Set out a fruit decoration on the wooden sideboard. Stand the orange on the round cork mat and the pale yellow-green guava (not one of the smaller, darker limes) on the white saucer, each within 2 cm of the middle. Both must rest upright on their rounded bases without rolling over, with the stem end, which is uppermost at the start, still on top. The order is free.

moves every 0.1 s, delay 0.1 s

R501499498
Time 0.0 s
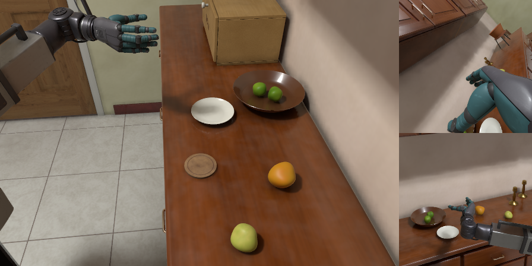C542 R465586454593503536536496407093t515490622i521603619m504605623r487605619l472601598e399594439

R505501494500500501500t500504500i500497501m500496500r500496500l500498501
R512504487499500503500t500505500i500496501m500495500r500495500l500497502
R522508478497500506500i500496501m500495500
R530512469495500509500t500504500m500495500r500496500
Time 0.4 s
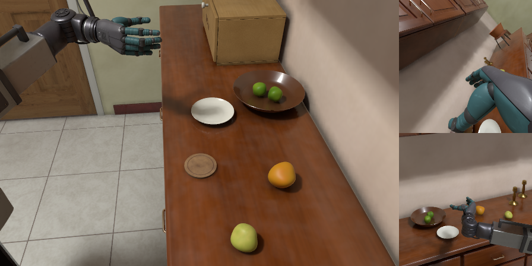C542 R469588451593506536536496407092t515494622i521600620m504601623r488601620l472599600e401594437

R535514464495499512500t500503500r500497500l500497501
R536514463494499514500
R536514463493500515500i500499501l500498501
R536515464493500515500t500501500i500497501m500499500r500499500l501498501
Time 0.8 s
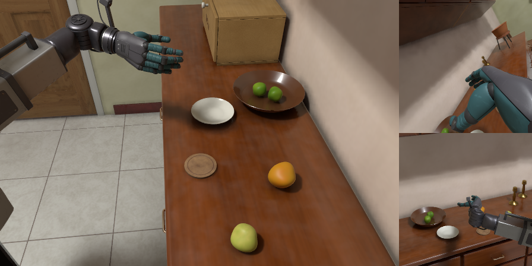C542 R484595437590525535538494408086t515497622i521599620m504597623r488598620l472596601e412593424

R536515464493500516500
R536515465492500517500l500501500
R536515466492500517500
R536515466492500516500
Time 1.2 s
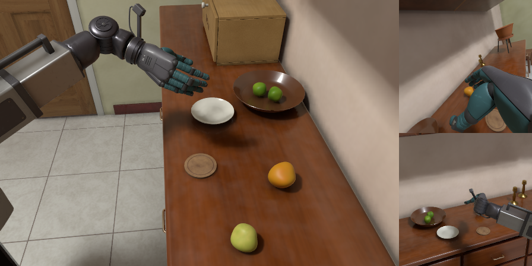C542 R499602422581550531540493409084t515498622i521596621m504597623r488597620l472596601e427589413

R536516466492500516500
R536517467493499516500
R536518468493499516500
R537519467492500516500
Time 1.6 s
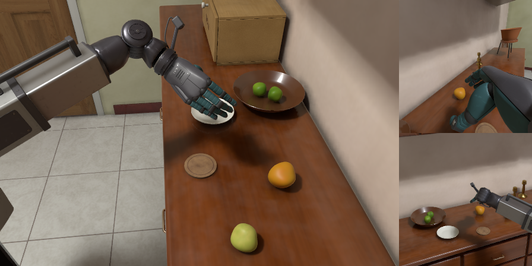C542 R514611408566570526543492410083t515498622i521596621m504597623r488597620l472597601e445586404

R537521467492500516500
R537522469493500515500
R537523470494500514500
R537526471494500513500
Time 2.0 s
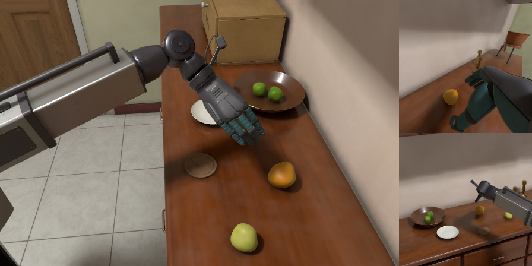C542 R529621395548586517545493411083t515498622i521596621m504597623r488597620l472597601e466587397

R533527475495500511500
R529527480496500508500
R522525486497500505500
R515520492
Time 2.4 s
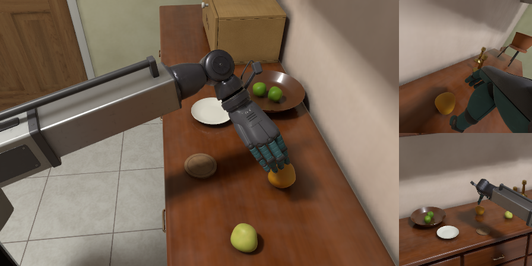C542 R542633385535593511546493412083t515498622i521596621m504597623r488597620l472597601e485592392

R509514496
R504507498
R501502499
hold
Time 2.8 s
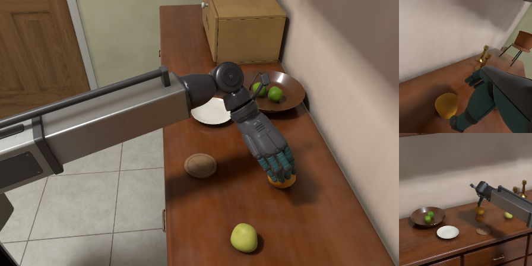C542 R546638384534594510546493412083t515498622i521596621m504597623r488597620l472597601e490598391

R500500499
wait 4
R501499498
hold
hold
R501501499
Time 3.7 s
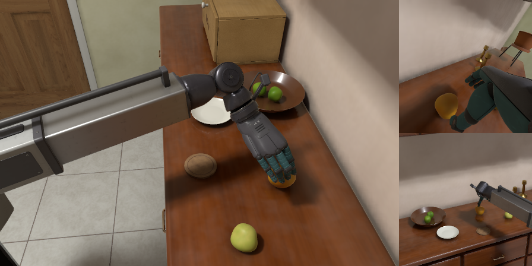C542 R546638384534594510546493412083t515498622i521596621m504597623r488597620l472597601e490598391

R505509501
R509518503
R512526504500499500500
R512529504
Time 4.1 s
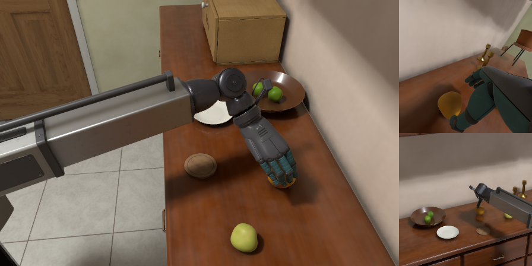C542 R548643385534594510546493412083t515498622i521596621m504597623r488597620l472597601e492601392

R511527502
R509522501
R506516500
R503510500
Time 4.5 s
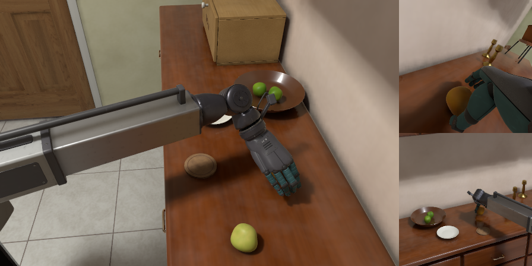C542 R553654387534594510547492412083t515498622i521596621m504597623r488597620l472597601e497611393

R501504500
R501501499
hold
hold
Rt500501500i500502500m500498500r500499500l500499501
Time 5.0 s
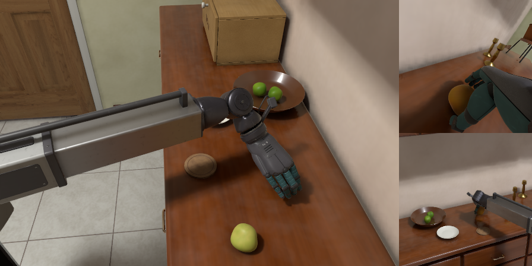C542 R553656387534594510547492412083t515498622i521596621m504597623r488597620l472597601e498613393

Rt500505500i500499500m500495500r500496500l500496502
Rt500508500i500495501m500492500r500492500l500493503
Rt500511500i500492502m500490500r500490500l500492503
Rt500511500i500492502m500489500r500489500l500491503
Rt500509500i500491501m500489500r500489500l500490503
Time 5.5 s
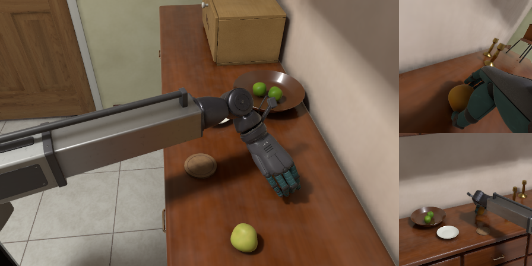C542 R553656387534594510547492412067t515507622i521591622m504587623r488588620l472589604e498613393

Rt500494500i500492500m500495500r500496500
Ri500491500m500501500r500496500l500499500
Rt500503500i500501500m500499500r500499500l501500500
Rt500513499i500499500m500497499
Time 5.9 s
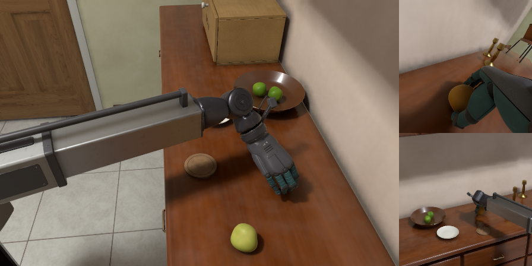C542 R553656387534594510547492412063t515504622i521581623m504583623r488580620l472582606e498613393

Rt501522498i500494500m500493499r500498500l500498501
Rt501518498m500493499
Rt501518497i499488499m500489498r500496500l500496501
Rt501518497i499486499m500491499r500496500l500496501
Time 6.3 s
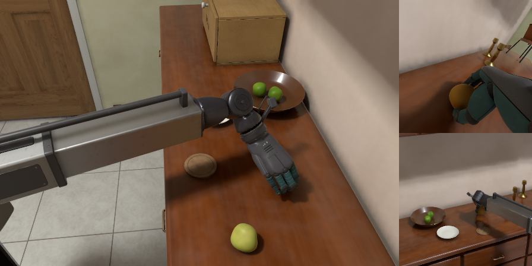C542 R553656387534594510547492412056t515512622i522583623m504581623r488578620l472580607e498613393

hold
Ri500489500m501492499l500498500
hold
R500498499
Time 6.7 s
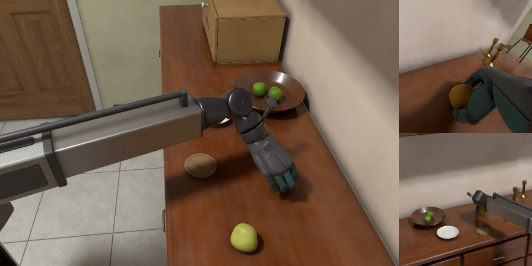C542 R553656387534594510547492412053t515512622i521581623m504580623r488575620l472576607e498613393

R498493500
R495486501
R488479503
R478475505500498500500
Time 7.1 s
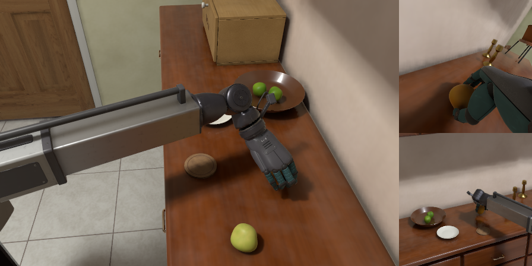C542 R552652387534594510547492412053t515512623i522581623m504580623r488575620l472576607e497611394

R466477508500496500500
R457481511500496500500
R452486514501495500500
R451492514501494500500
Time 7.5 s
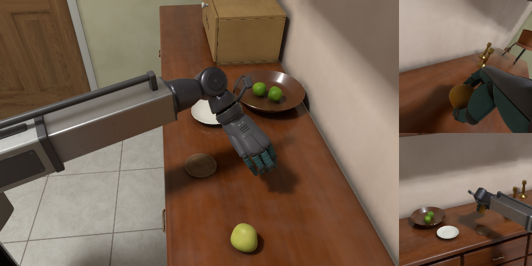C542 R536643392534593512551492414053t515512623i522581623m504580623r488575620l472576607e483603395

R450497514500494500500
R451500513500495500500
R454505513500496501500
R458509512500496501500
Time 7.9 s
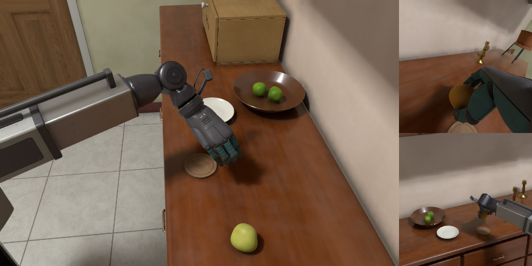C542 R515643398533593515558492419053t515512623i522581623m504580623r488575620l472576607e461602397

R466513509500497501500
R475514505
R486514503
R494511501
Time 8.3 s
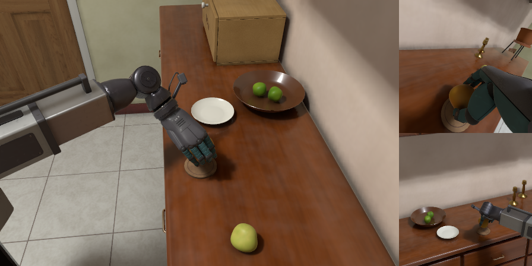C542 R501648402532593515561492421053t515512623i522581623m504580623r488575620l472576607e446606398

R498506500
hold
R501499498500499500500
R501499498
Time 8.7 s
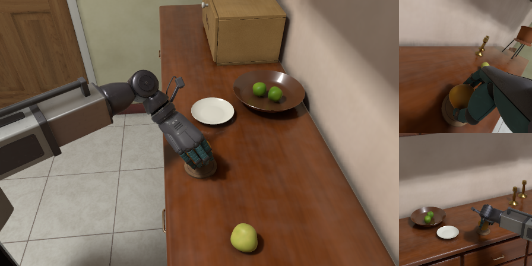C542 R500651403532593515561492421053t515512623i522581623m504580623r488575620l472576607e445609399

hold
hold
R500501499
R500504499
R500505499
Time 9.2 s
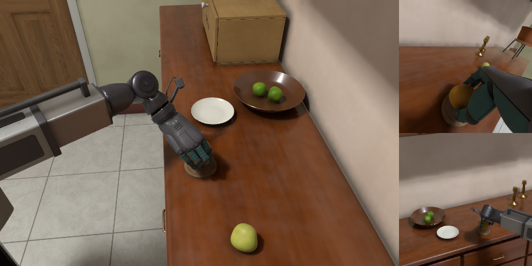C542 R500651403532593516561492421053t515512623i522581623m504580623r488575620l472576607e445609399

R501505499
R501504498
R500503498
R500502499
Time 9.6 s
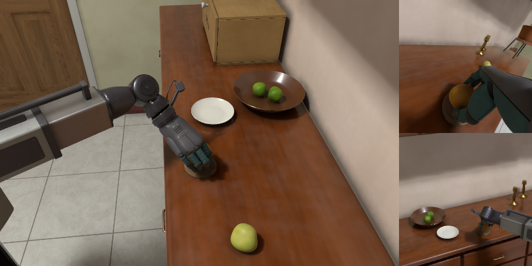C542 R500654403532593516561492421053t515512623i522581623m504580623r488575620l472576607e445612399

hold
hold
Rt501514498i499491500m500493499l500499500
Rt500505500i499496500m500497500l500500501
Rt500499500i500501500m500501500
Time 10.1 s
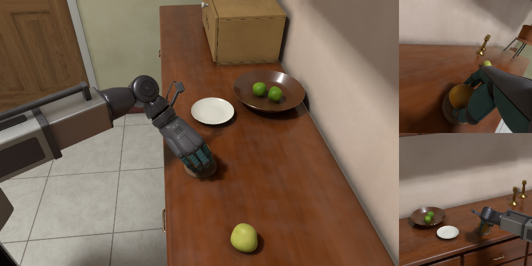C542 R500654403532593516561492421053t515512623i522582623m504580623r488575620l472576607e445612399

Rr500501500l500501500
Rm500501500r500502500l500502500
Rt500499500i500501500m500501500
Rt500498500i500502500m500503500r500503500l500504499
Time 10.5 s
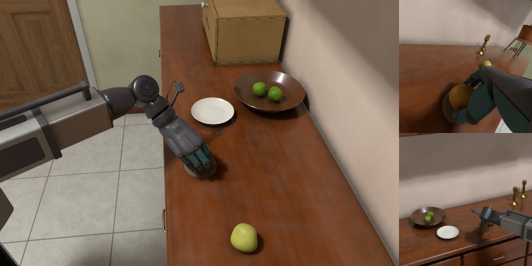C542 R500654403532593516561492421057t515510623i522584623m504582623r488576620l472577607e445612399

Rt500494499i500506499m500507499r500508500l500507499
Rt500491498i500510498m500511499r500514500l501508498
Rt500494499i500508499m500508500r500514500l500508498
Rt500498500i499503500m500504500l500508497
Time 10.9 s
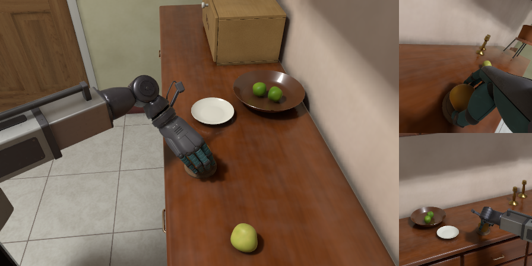C542 R500654403532593516561492421070t515505622i522590622m504589623r488584620l473583606e445612399

Rl499507498
Ri500498500
hold
Ri500499500
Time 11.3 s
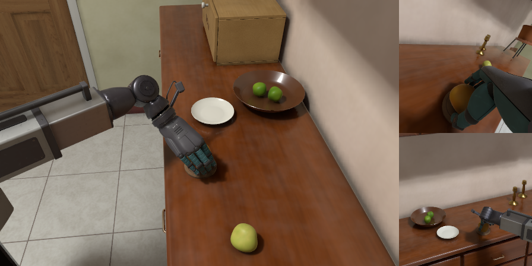C542 R500654403532593516561492421075t515503622i521593622m504593623r488593620l472592603e445612399

hold
hold
R498494497t500499500i500502500m500501500r500501500l500501499
R496486496t500497500i500503500m500502500r500503500l500502499
R495477493
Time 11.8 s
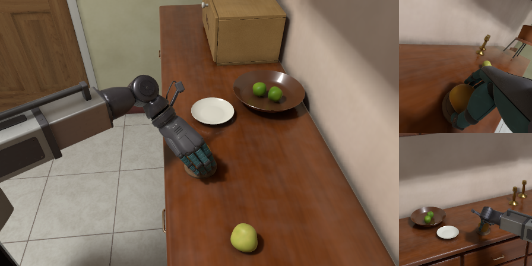C542 R500654403532593516561492421075t515503622i521592622m504593623r488593620l472593603e444611398

R494471489t500498500
R497466479
R502466469500499500500
R508473459500498500500
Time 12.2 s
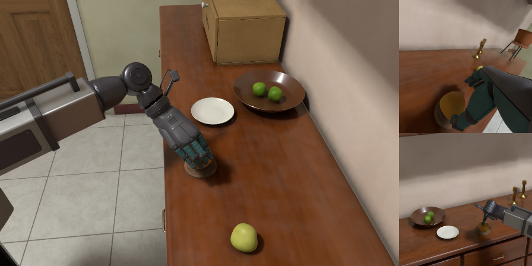C542 R498642398532593516561492421079t515500622i521595622m504594623r488595620l472594602e442602394

R512482453500497500500
R515490451500496499500
R517495450500496499500
R519499450499496499500
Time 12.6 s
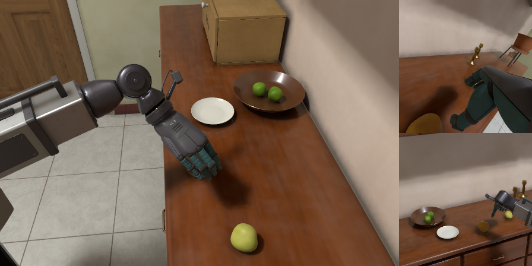C542 R502633379531593517565492424079t515500622i521595622m504594623r488596620l472594602e444595377

R519502450499496499500
R519505451499497500500
R519507452500497500500
R519509457500497499500
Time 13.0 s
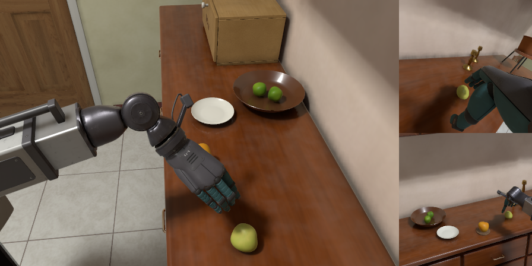C542 R510634358530594518569491429079t515500622i521595622m504594623r488596620l472594602e450596358

R517511463
R514511473
R510510482
R506508490
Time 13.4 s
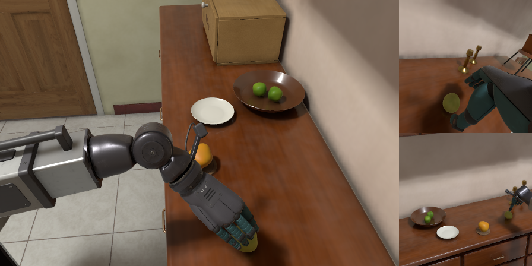C542 R518638343530593519572491431079t515500622i521595622m504594623r488596620l472594602e456599345

R503505496
hold
hold
hold
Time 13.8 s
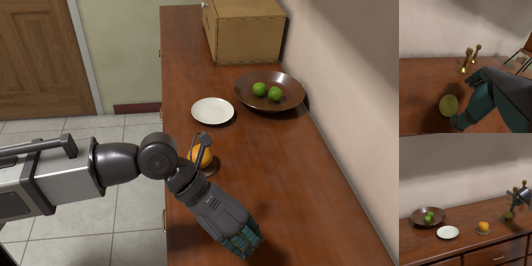C542 R519641341531593519571491431079t515500622i521595622m504594623r488596620l472594602e457601343

R503509501
R506520503
R508528504499499500500
R509529505
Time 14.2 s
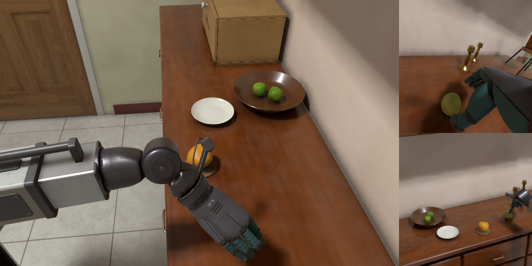C542 R521646342531593519571490431079t515500622i521595622m504594623r488596620l472594602e458605344

R508527504
R507522503
R505515502
R503510501
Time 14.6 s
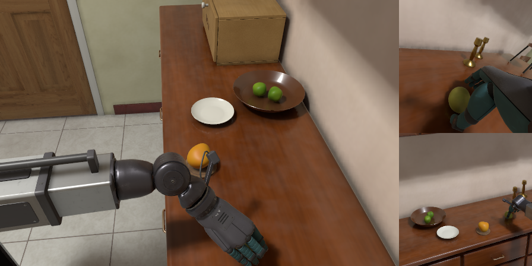C542 R524657344531593518572490431079t515500622i521595622m504594623r488596620l472594602e462614346

R502505500
hold
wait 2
Rt500504500i500497501m500496500r500498500l500497501
Rt500507500i500493501m500493500r500495500l500494502
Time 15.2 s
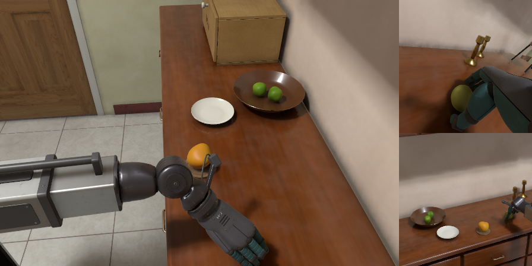C542 R525659345531593518572490431079t515500622i521594622m504594623r488596620l472594602e462616347

Rt500510500i500490501m500490500r500491500l500492503
Rt500511500i500489501m500489500r500490500
Ri500490500m500489500r500490500l500495502
Rt500503500i500495500m500495500r500490500l500494502
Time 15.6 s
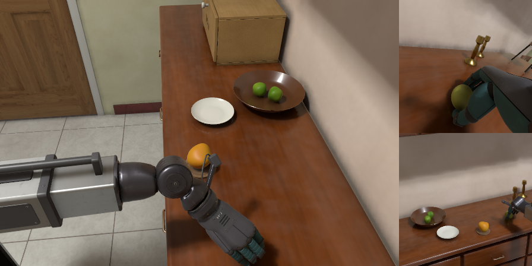C542 R525659345531593518572490431057t515511622i521583623m504583623r488586620l472586605e462616347

Rt500495500i500501500m501500500l500493502
Rt500504499i500499500m501500499
Rt500513499i500494500m500498500
Rt501519497i500489499m500493499r500497499l500497500
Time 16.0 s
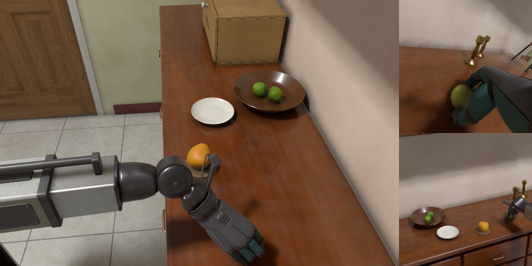C542 R525659345531593518572490431056t515510622i521581623m504581623r488578620l472579607e462616347

Rt501516498i500489499m500492499
Rt501516497i499486499m500489498r500495500l500496501
hold
Rt501516497
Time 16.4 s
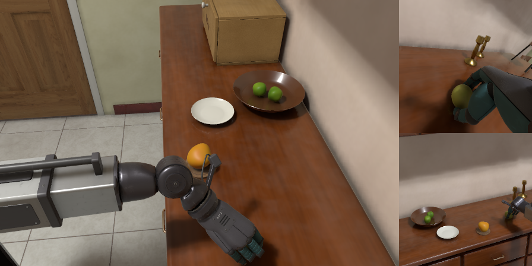C542 R525659345531593518572490431051t515514622i521579623m504579623r488574619l472576607e462616347

Ri500488499
R500496499
R500489501
R499481508
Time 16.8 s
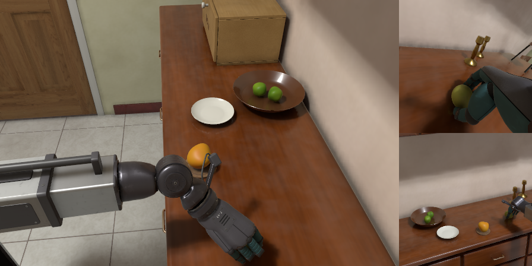C542 R525658345531593518572490431050t516514622i521579623m504579623r488572620l472574608e462616347

R498475517
R497473528
R495474540500499500500
R494478548500498500500
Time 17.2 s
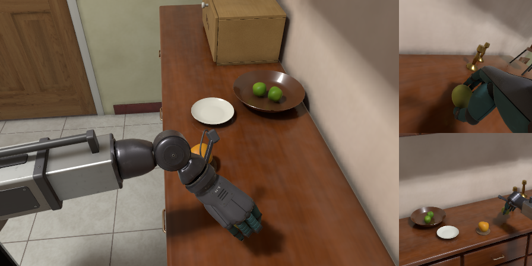C542 R523647354531594518572490431049t516514622i521578623m504578623r488572620l472574608e462608353

R494482551501498500500
R494486552501498500500
R493490553500497500500
R493492553500497500500
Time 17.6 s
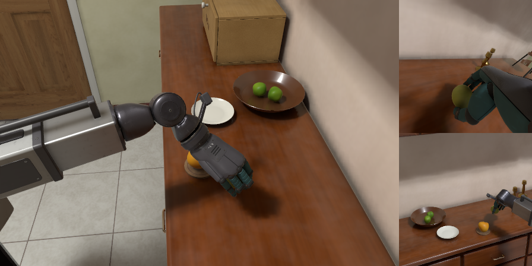C542 R520640377530593519574490433049t516514622i521578623m504578623r488572620l472574608e460601370

R494494553501497501500
R494496554501497501500t499515497m501492499
R494497554501497500500
R493498554500497500500
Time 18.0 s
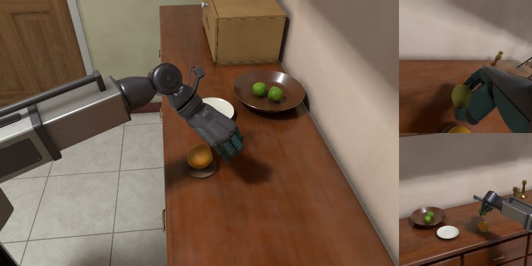C542 R517638401529594520576490436049t515514622i521578623m504578623r488572620l472574608e458599390

R493500554500497500500
R494503553501497500500
R494504553501497500500
R494506553
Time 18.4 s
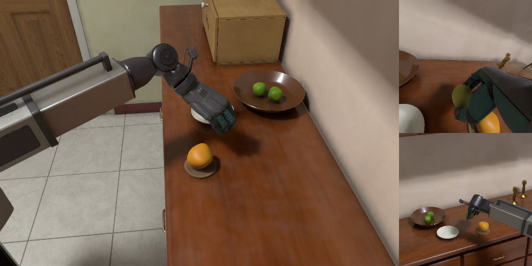C542 R514639425528594521579490439049t514515622i521578623m504578623r488572620l472574608e457599409

R493509553501498500500t502515497
R493513550501498500500
R494515546500498500500
R496517539
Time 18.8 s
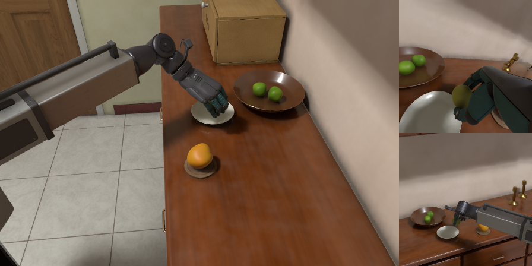C542 R511643447528593522580490441049t515514622i521578623m504578623r488572620l472574608e455603429

R497519529
R497518517
R499515507
R500509502
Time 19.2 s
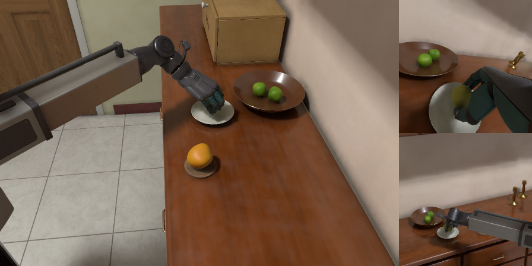C542 R509652459528594522581489442049t515514622i521578623m504578623r488572620l472574608e454609441

hold
R500500498
hold
hold
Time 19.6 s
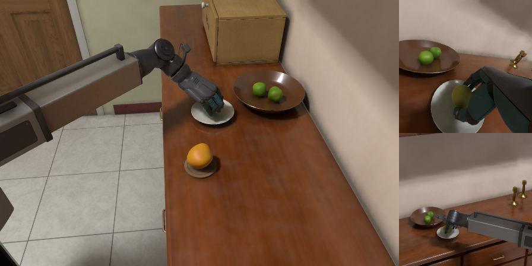C542 R509653459528593522581490442049t515514622i521578623m504578623r488572620l472574608e454612442

R501500499
R501502499
R500504499
R500505498
R500505498
